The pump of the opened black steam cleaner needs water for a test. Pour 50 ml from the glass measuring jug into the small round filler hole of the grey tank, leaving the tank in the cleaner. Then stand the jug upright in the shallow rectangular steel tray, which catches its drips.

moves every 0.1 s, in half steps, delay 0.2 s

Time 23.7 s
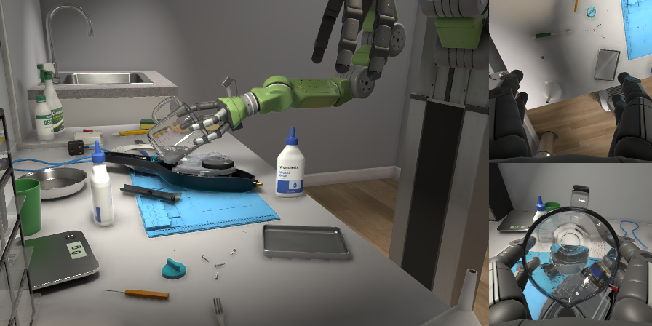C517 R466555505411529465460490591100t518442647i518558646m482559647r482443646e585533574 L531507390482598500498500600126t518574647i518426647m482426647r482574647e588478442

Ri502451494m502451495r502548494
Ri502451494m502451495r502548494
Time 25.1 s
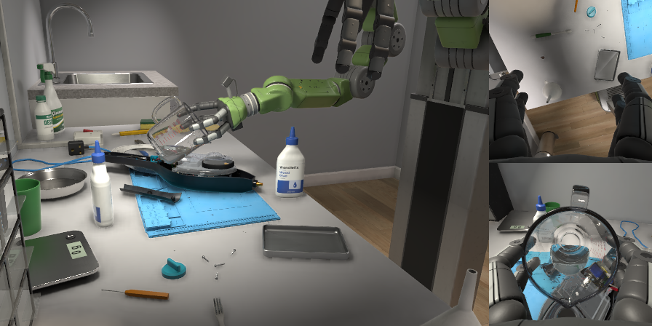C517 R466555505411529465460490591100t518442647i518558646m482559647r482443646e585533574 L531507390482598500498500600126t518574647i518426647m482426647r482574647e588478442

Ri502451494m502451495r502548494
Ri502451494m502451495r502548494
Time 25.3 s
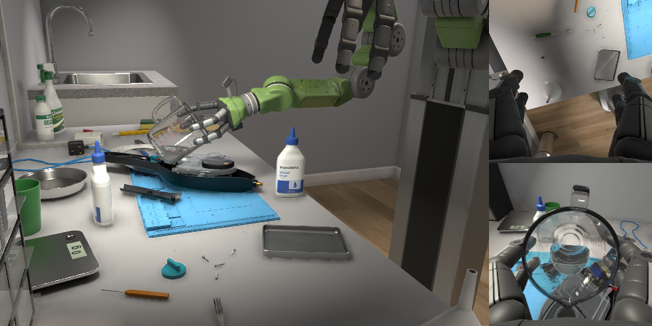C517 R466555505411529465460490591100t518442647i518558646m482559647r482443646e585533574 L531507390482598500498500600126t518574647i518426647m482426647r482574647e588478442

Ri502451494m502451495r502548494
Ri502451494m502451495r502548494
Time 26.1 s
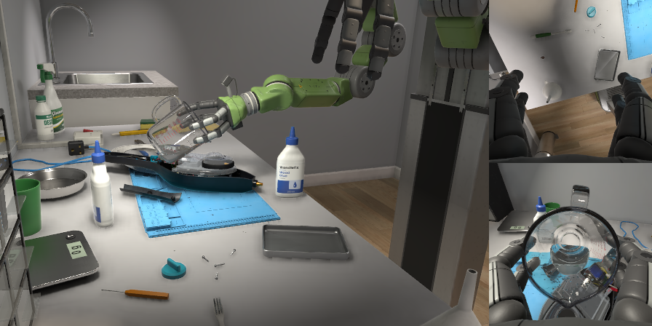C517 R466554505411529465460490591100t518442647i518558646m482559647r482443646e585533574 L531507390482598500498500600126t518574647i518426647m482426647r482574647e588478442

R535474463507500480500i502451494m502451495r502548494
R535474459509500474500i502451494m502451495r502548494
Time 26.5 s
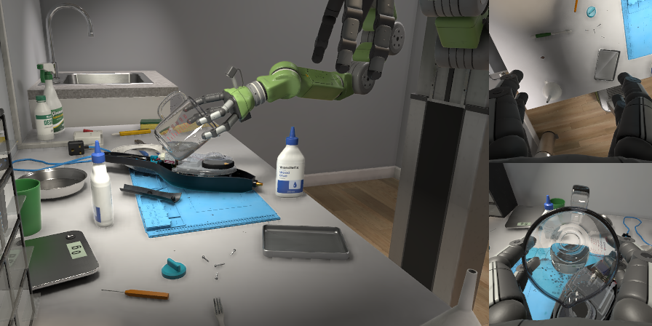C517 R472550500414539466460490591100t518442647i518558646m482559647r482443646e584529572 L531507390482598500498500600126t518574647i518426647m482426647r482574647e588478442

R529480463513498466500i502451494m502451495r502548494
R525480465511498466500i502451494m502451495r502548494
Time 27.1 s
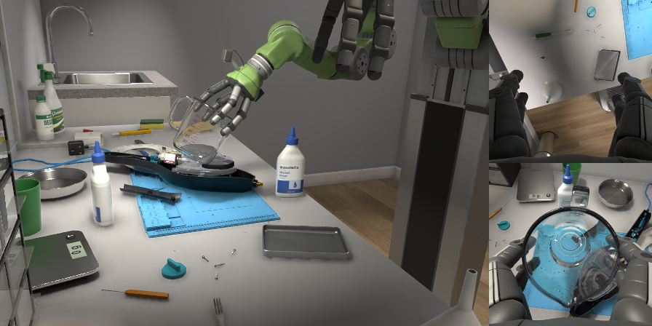C517 R481546487435571474457493590100t518442647i518558646m482559647r482443646e574517560 L531507390482598500498500600126t518574647i518426647m482426647r482574647e588478442

R525486461511500466500i502451494m502451495r502548494
R529488457511500466500i502451494m502451495r502548494
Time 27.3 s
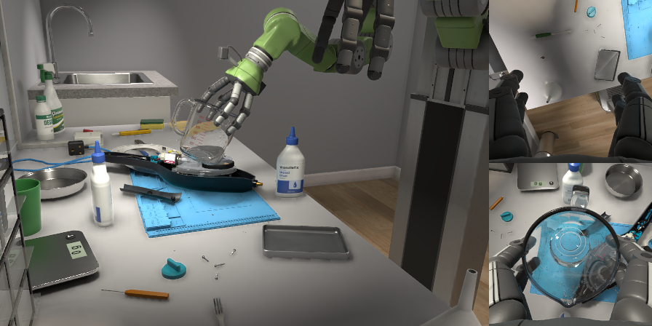C517 R484545483443579478456493589100t518442647i518558646m482559647r482443646e570512554 L531507390482598500498500600126t518574647i518426647m482426647r482574647e588478442

R537488451511500468500i502451494m502451495r502548494
R553490443509500474500i502450494m502451495r502548494
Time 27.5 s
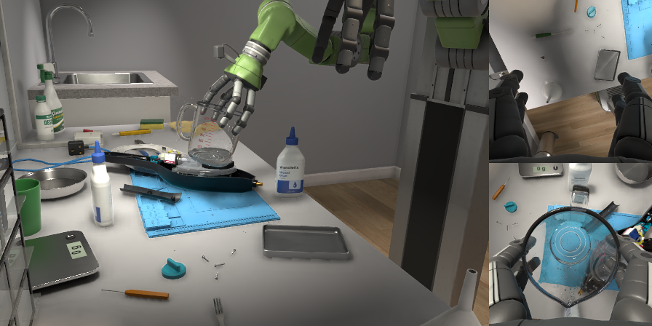C517 R487545479454587482455495589100t518442647i518558646m482559647r482443646e565507548 L531507390482598500498500600126t518574647i518426647m482426647r482574647e588478442

R568492434508498482500i502450494m502451495r502548494
R580496430504498490500i502450494m502451495r502548494
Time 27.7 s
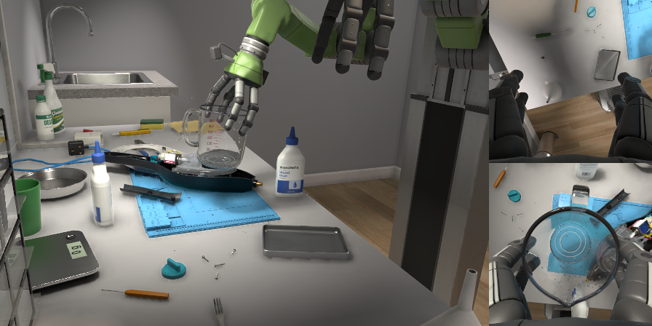C517 R491545474465593486455496589100t518442647i518558646m482559647r482443646e561502542 L531507390482598500498500600126t518574647i518426647m482426647r482574647e588478442

R584500430i502450494m502451495r502548494
R584508432i502450494m502451495r502548494
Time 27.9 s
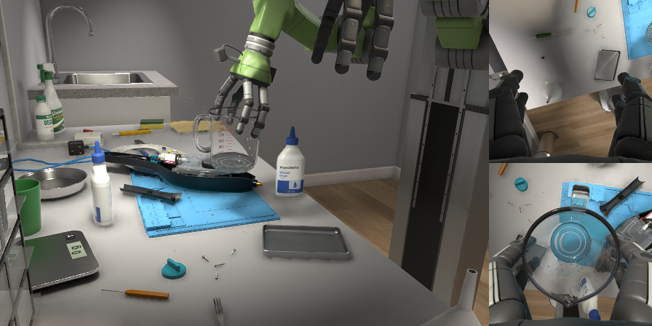C517 R497545467472595489454497589100t518442647i518558646m482559647r482443646e560498536 L531507390482598500498500600126t518574647i518426647m482426647r482574647e588478442

R582514434i502450494m502451495r502548494
R580524434i502450494m502451495r502548494
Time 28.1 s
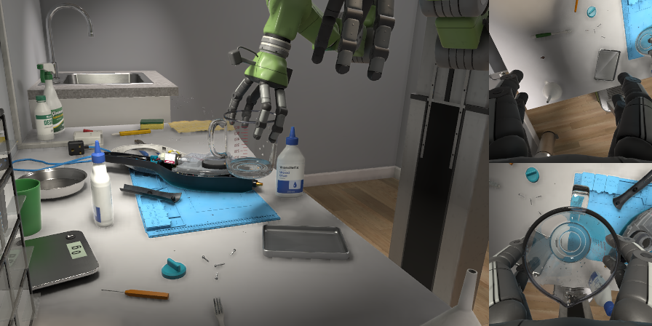C517 R506545459474596490454497589100t518442647i518558646m482559647r482443646e563497531 L531507390482598500498500600126t518574647i518426647m482426647r482574647e588478442

R576536438498500500500i502450494m502451495r502548494
R567548446i502450494m502451495r502548494
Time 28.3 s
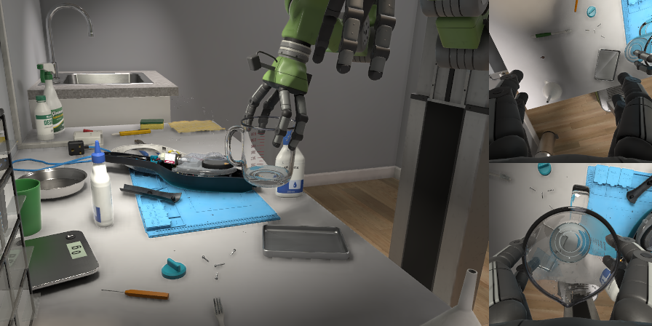C517 R517548450474596490454497589100t518442647i518558646m482559647r482443646e567498525 L531507390482598500498500600126t518574647i518426647m482426647r482574647e588478443

R551556459i502450494m502451495r502548494
R533558475i502450494m502451495r502548494
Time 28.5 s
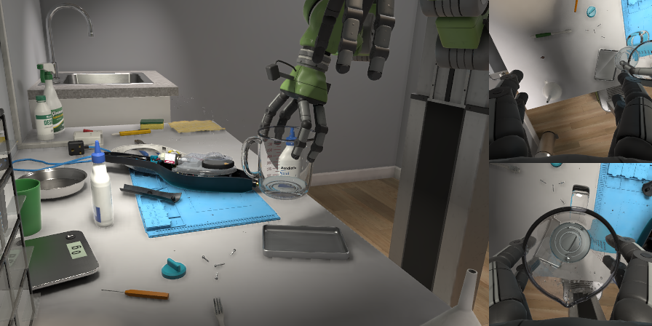C517 R523551445474596490454497589100t518442647i518558646m482559647r482443646e569498523 L531507390482598500498500600126t518574647i518426647m482426647r482574647e588478443

R520552489i502450494m502451495r502548494
R508538498i502450494m502451495r502548494
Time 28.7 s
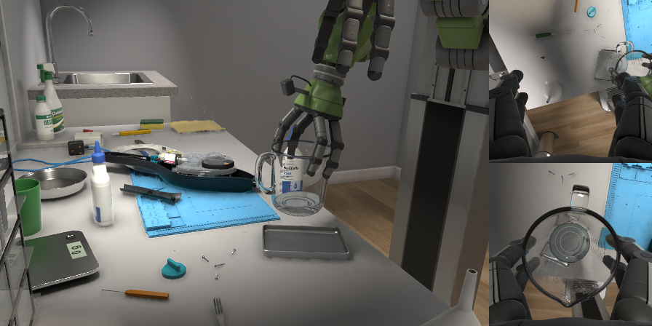C517 R528558440474596490454497589100t518442647i518558646m482559647r482443646e571500520 L531507390482598500498500600126t518574647i518426647m482426647r482574647e588478443

R504524502i502450494m502451495r502548494
R500510504i502450494m502451495r502548494
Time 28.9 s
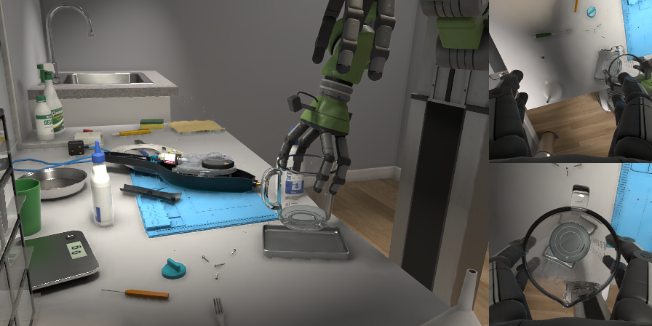C517 R531564438474596490454497589100t518442647i518558646m482559647r482443646e572502519 L531507390482598500498500600126t518574647i518426647m482426647r482574647e588478443

Ri502450494m502451495r502548494
Ri502450494m502451495r502548494
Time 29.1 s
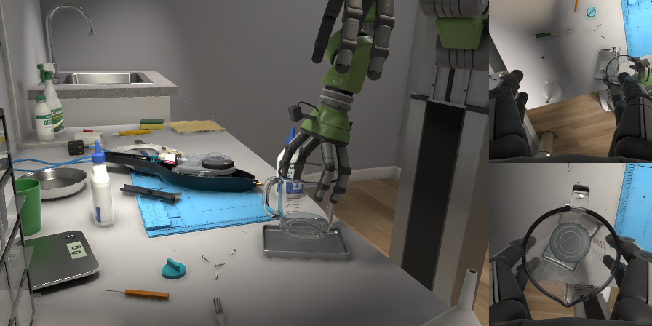C517 R531567438474596490454497589100t518442647i518558646m482559647r482443646e572504519 L531507390482598500498500600126t518574647i518426647m482426647r482574647e588478443

Ri502450494m502451495r502548494
Ri502450494m502451495r502548494
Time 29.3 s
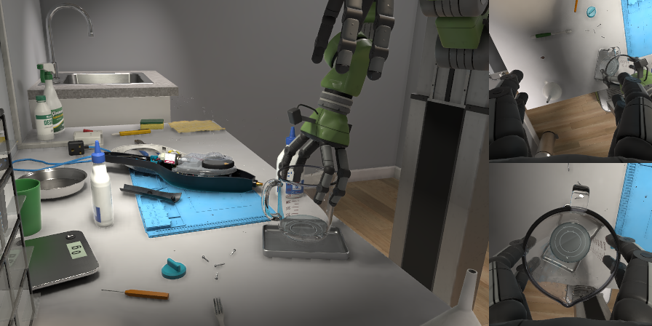C517 R531568438474596489454497589100t518442647i518558646m482559647r482443646e572504519 L531507390482598500498500600126t518574647i518426647m482426647r482574647e588478443

R502498504500500498500i502450494m502451495r502548494
R502506504i502450494m502451495r502548494
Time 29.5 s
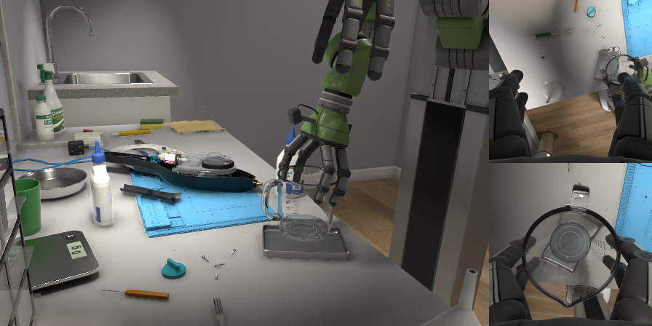C517 R531568438474596489454497589100t518442647i518558646m482559647r482443646e572504519 L531507390482598500498500600126t518574647i518426647m482426647r482574647e588478443

R500514504498500498500i502450494m502451495r502548494
R500516504498500498500i502450494m502451495r502548494
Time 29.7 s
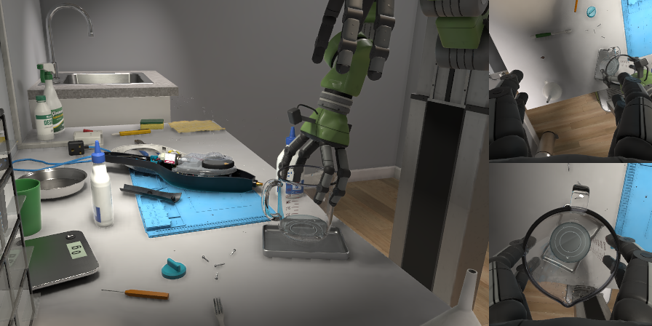C517 R531568438474596489454498589100t518442647i518558646m482559647r482443646e572504519 L531507390482598500498500600126t518574647i518426647m482426647r482574647e588478443

R502514504i502450494m502451495r502548494
R504508502i502450494m502451495r502548494
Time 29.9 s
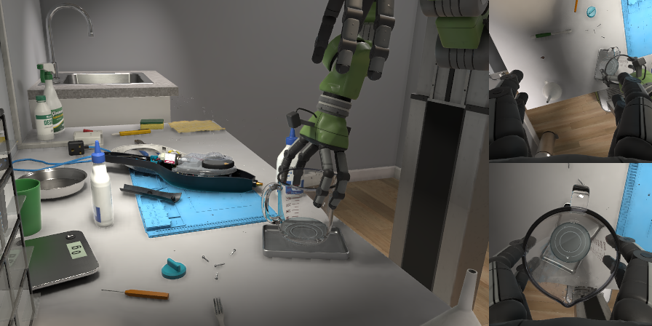C517 R531570438475596489454498589100t518442647i518558646m482559647r482443646e571505519 L531507390482598500498500600126t518574647i518426647m482426647r482574647e588478443

R502502502i502450494m502451495r502548494
Ri502450494m502451495r502548494
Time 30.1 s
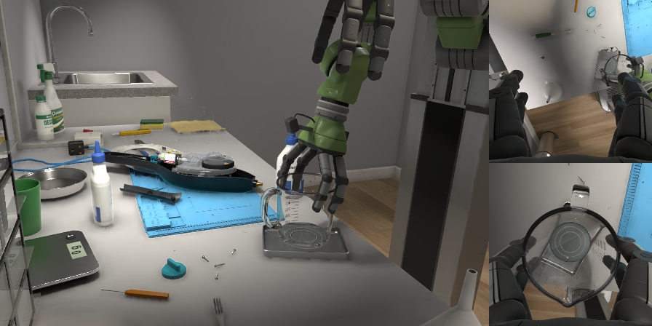C517 R530572438476596489454499589100t518442647i518558646m482559647r482443646e571506519 L531507390482598500498500600126t518574647i518426647m482426647r482574647e588478443

Ri502450494m502451495r502548494
Ri502450494m502451495r502548494
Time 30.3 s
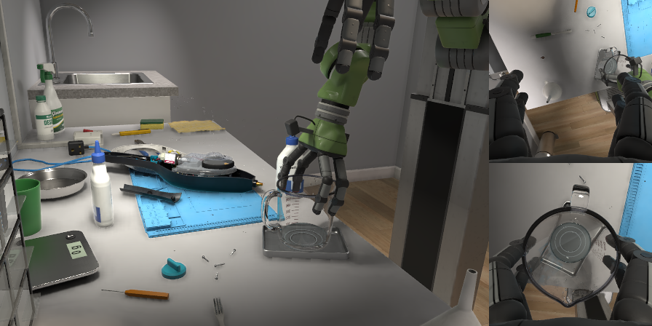C517 R531573438476596489454499589100t518442647i518558646m482559647r482443646e571506519 L531507390482598500498500600126t518574647i518426647m482426647r482574647e588478443

Rt499526500i502453495m502454496r502546495
R502500504t499513501i501477501m501477501r501523501
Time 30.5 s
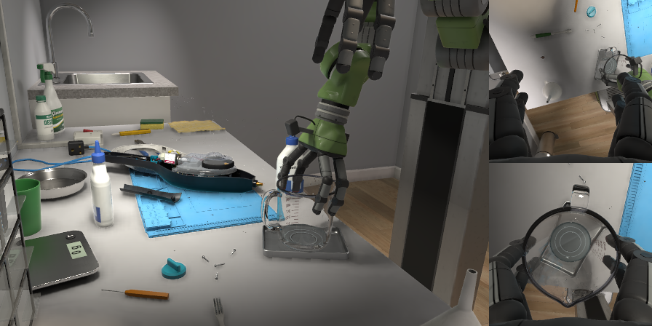C517 R531573438476596489454499589100t518442647i518558646m482559647r482443646e571506519 L531507390482598500498500600126t518574647i518426647m482426647r482574647e588478443

Rt500499500i500500501m500500501r500500501
Ri500501500m500501500r500499500
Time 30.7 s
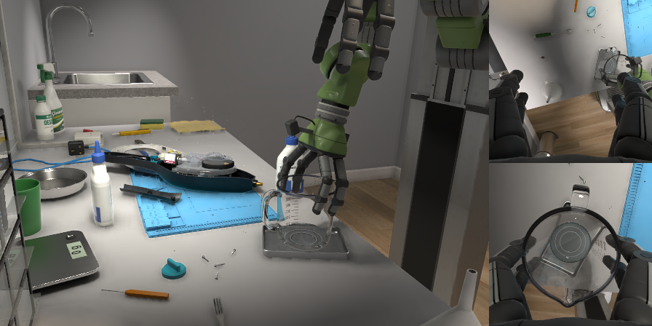C517 R530573438476596489454499589100t518442647i518558646m482559647r482443646e571506519 L531507390482598500498500600126t518574647i518426647m482426647r482574647e588478442

Rt500499500i500501500m500501500r500498500
Rt500499500i500501500m500501500r500498500
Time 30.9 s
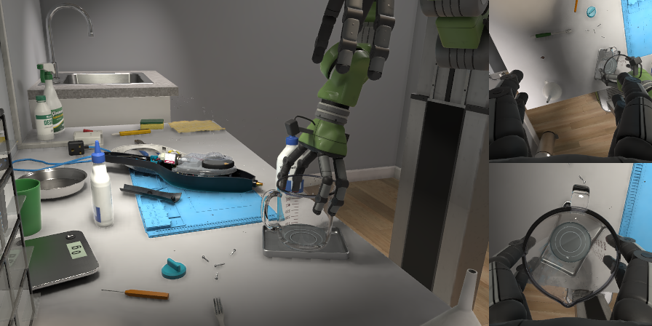C517 R531573438476596489454499589103t518441646i518560646m482561647r482442647e571506518 L531507390482598500498500600126t518574647i518426647m482426647r482574647e588478442

Rt500498500i500502500m500502500r500497500
Rt500494501i500509500m500509500r500490500
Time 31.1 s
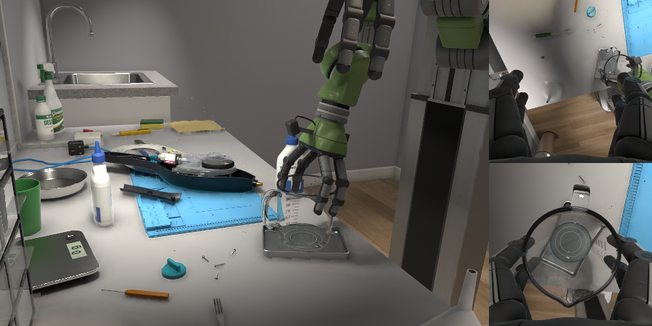C517 R531573438476596489454499589106t518440646i518562646m482562647r482441646e571506518 L531507390482598500498500600126t518574647i518426647m482426647r482574647e588478442

Rt500488501i500512500m500511500r500487500
Rt500492501m500508500
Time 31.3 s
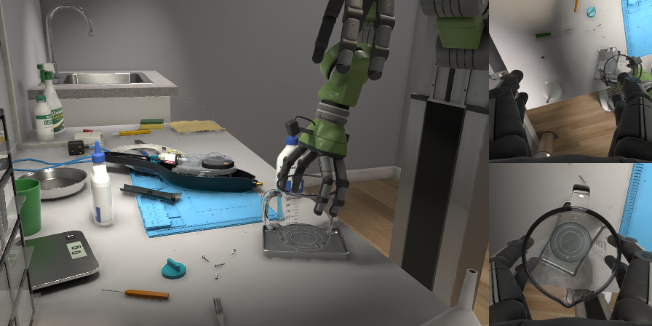C517 R531573438476596489454499589108t518439646i518562646m482563647r482439647e571506519 L531507390482598500498500600126t518574647i518426647m482426647r482574647e588478442

Rt500494499
hold
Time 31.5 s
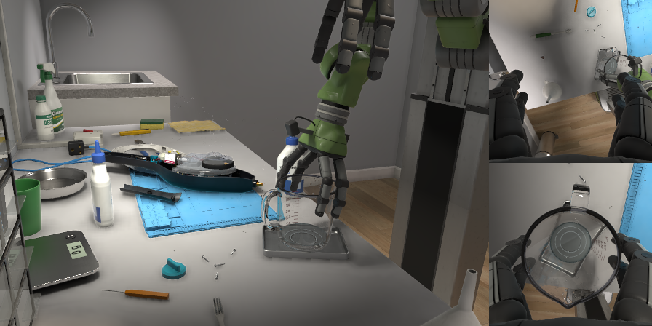C517 R531573438476596489454499589122t518432647i518570646m482571647r482431647e571506519 L531507390482598500498500600126t518574647i518426647m482426647r482574647e588478442

hold
Rt500499500
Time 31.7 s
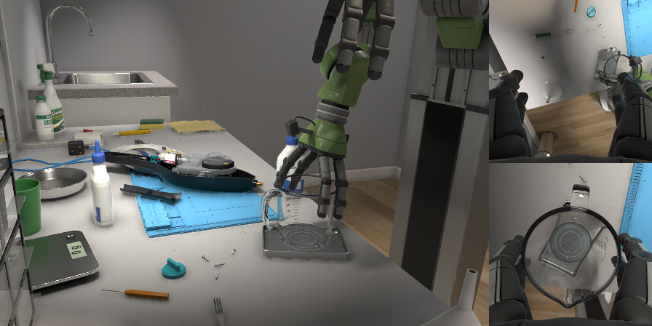C517 R531573438476596489454499589126t518428647i518574646m482574646r482426646e571506519 L531507390482598500498500600126t518574647i518426647m482426647r482574647e588478442

hold
hold
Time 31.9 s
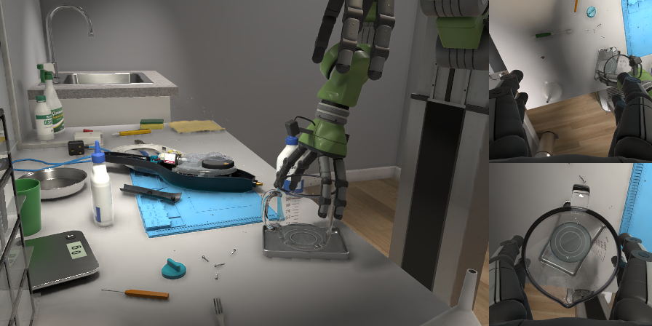C517 R531573438476596489454499589126t518427646i518574646m482574647r482426646e571506519 L531507390482598500498500600126t518574647i518426647m482426647r482574647e588478442

hold
hold
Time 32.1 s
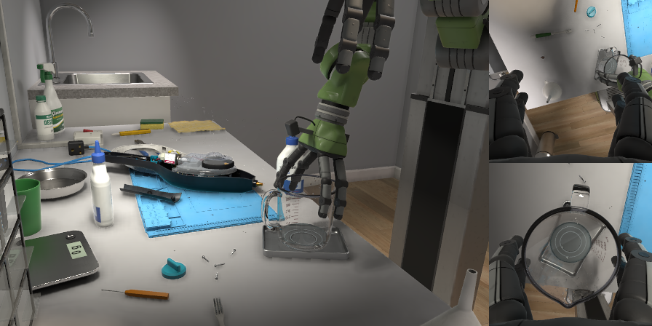C517 R531573438476596489454499589126t518426646i518574646m482574647r482426646e571506519 L531507390482598500498500600126t518574647i518426647m482426647r482574647e588478442

hold
hold
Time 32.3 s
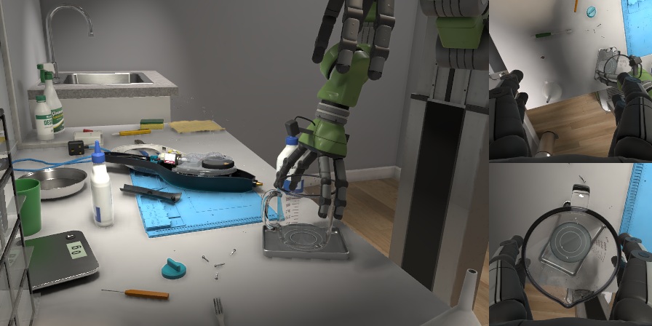C517 R531573438476596489454499589126t518426647i518574646m482574647r482426646e571506519 L531507390482598500498500600126t518574647i518426647m482426647r482574647e588478442

hold
R502494502
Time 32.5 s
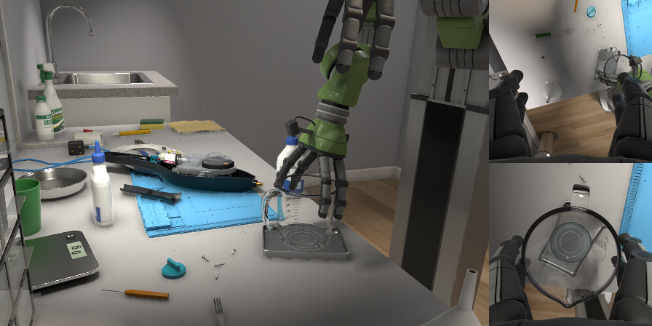C517 R531573438476596489454499589126t518426647i518574646m482574647r482426646e571506519 L531507390482598500498500600126t518574647i518426647m482426647r482574647e588478442

R504488504
R508472506
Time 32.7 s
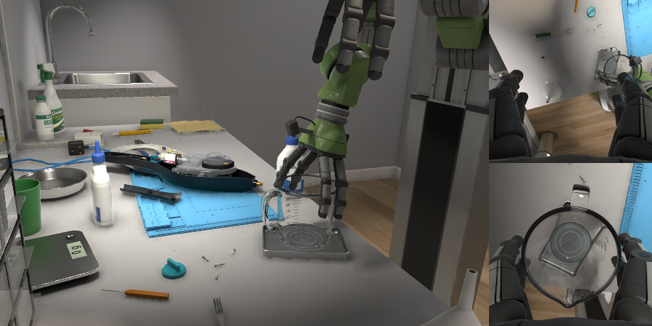C517 R531573438476596489454499589126t518426647i518574646m482574647r482426646e571506519 L531507390482598500498500600126t518574647i518426647m482426647r482574647e588478442

R512458508
R514444508
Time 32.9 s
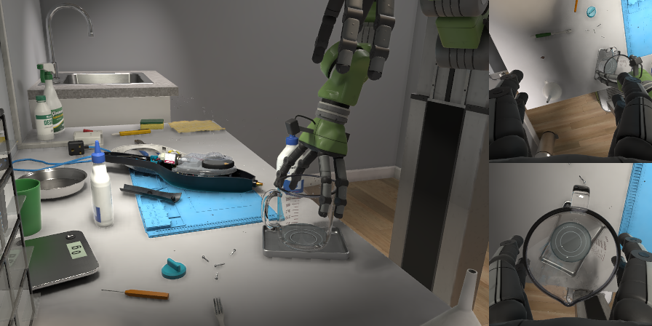C517 R531572438476596489454499589126t518426647i518574646m482574647r482426646e571506519 L531507390482598500498500600126t518574647i518426647m482426647r482574647e588478442

R516434510
R514428510
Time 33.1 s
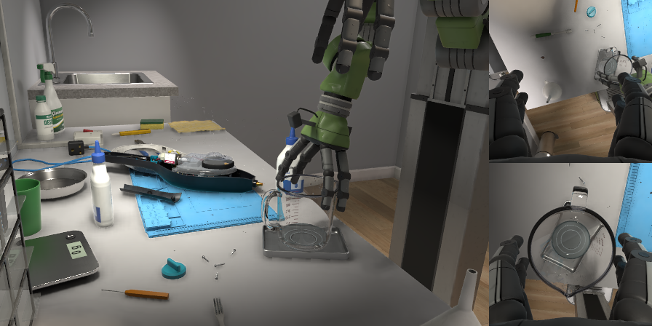C517 R532568439476596488454499589126t518426647i518574646m482574647r482426646e572505520 L531507390482598500498500600126t518574647i518426647m482426647r482574647e588478442

R512422510
R510428508
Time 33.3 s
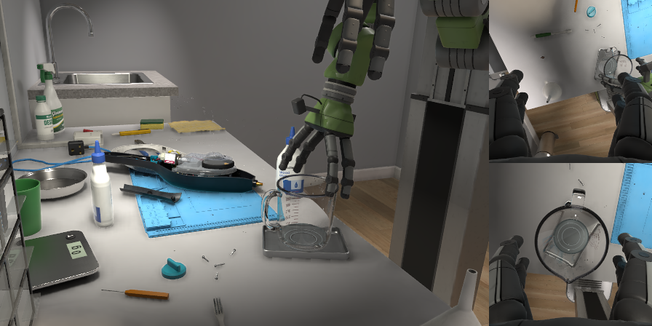C517 R533562439476596488454499589126t518426647i518574646m482574647r482426646e573503521 L531507390482598500498500600126t518574647i518426647m482426647r482574647e588478442

R510436506
R508450506
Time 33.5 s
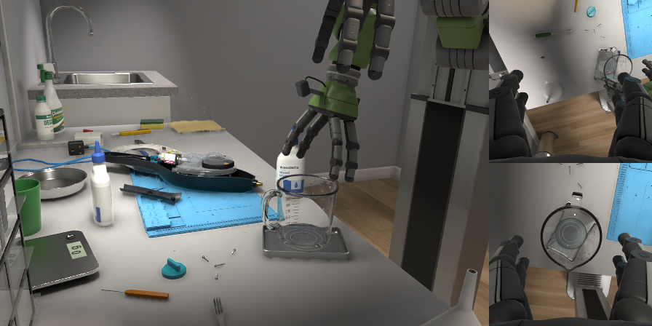C517 R535554440476596488454499589126t518426647i518574646m482574647r482426646e573501521 L531507390482598500498500600126t518574647i518426647m482426647r482574647e588478442

R506466506
R504484504
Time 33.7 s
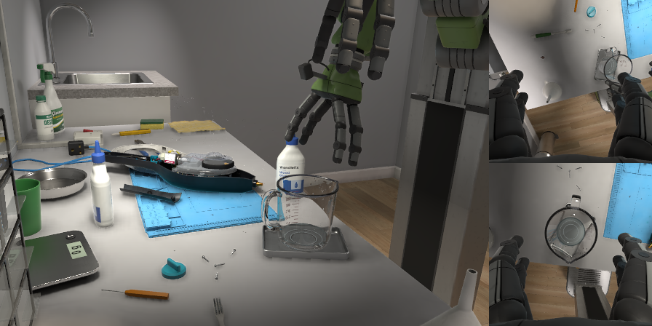C517 R536547440476596488454499589126t518426647i518574646m482574647r482426646e574498521 L531507390482598500498500600126t518574647i518426647m482426647r482574647e588478442

hold
R500498502
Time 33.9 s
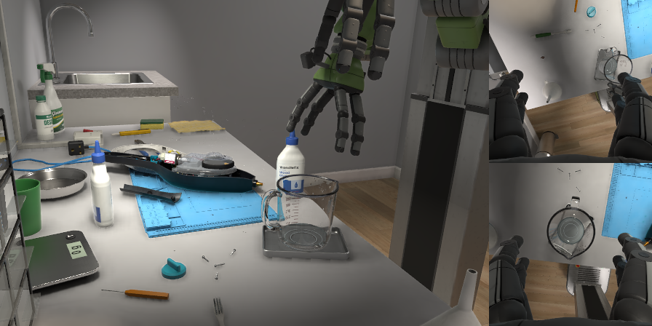C517 R536544441476596488454499589126t518426647i518574646m482574647r482426646e574496521 L531507390482598500498500600126t518574647i518426647m482426647r482574647e588478442

hold
hold
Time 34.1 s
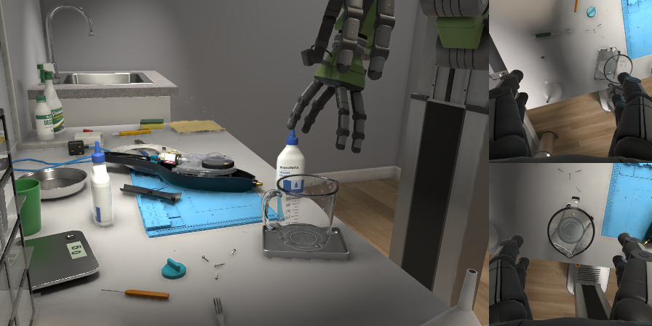C517 R536543441476596489454499589126t518426647i518574646m482574647r482426646e574495521 L531507390482598500498500600126t518574647i518426647m482426647r482574647e588478442

hold
hold
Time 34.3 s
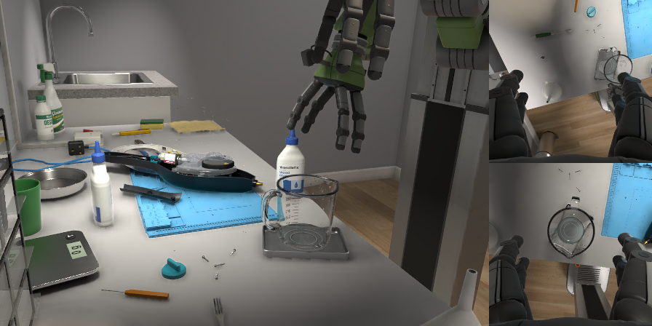C517 R536543441476596489454499589126t518426647i518574646m482574647r482426646e574495521 L531507390482598500498500600126t518574647i518426647m482426647r482574647e588478442

hold
hold
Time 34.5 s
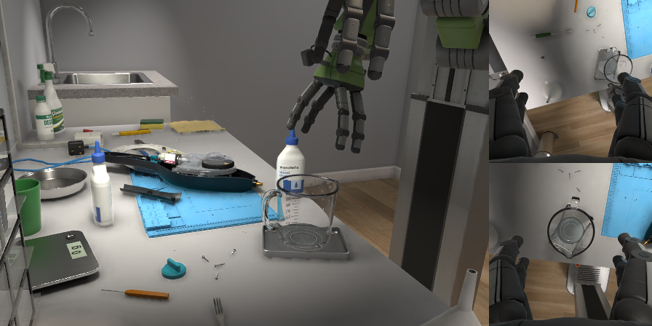C517 R536543441476596489454499589126t518426647i518574646m482574647r482426646e574495521 L531507390482598500498500600126t518574647i518426647m482426647r482574647e588478442

R500500504
hold
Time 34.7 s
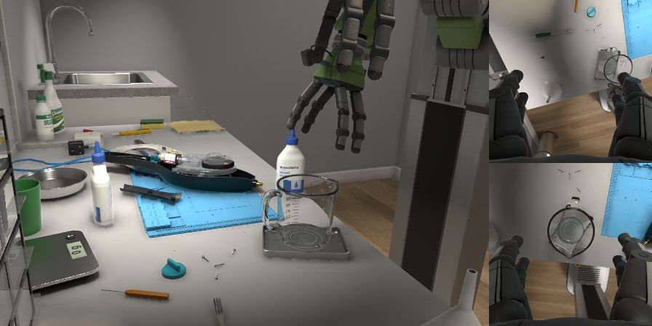C517 R536543441476596489454499589126t518426647i518574646m482574647r482426646e574495521 L531507390482598500498500600126t518574647i518426647m482426647r482574647e588478442

R502498504
hold
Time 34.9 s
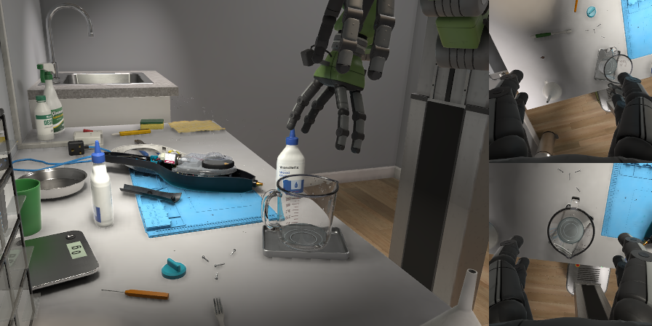C517 R536543441476596489454499589126t518426647i518574646m482574647r482426646e574495521 L531507390482598500498500600126t518574647i518426647m482426647r482574647e588478442

hold
hold
